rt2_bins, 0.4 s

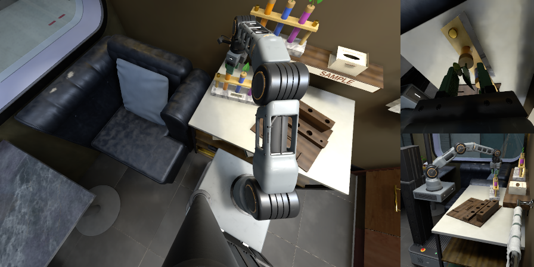R 564 312 189, 0 0 -100, 99 -13 0, 39. Base. Camera -10 193 701, 32 17 -93, 47 -88 0

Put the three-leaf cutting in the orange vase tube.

0 115 113 185 128 128 128 64 128 128 128
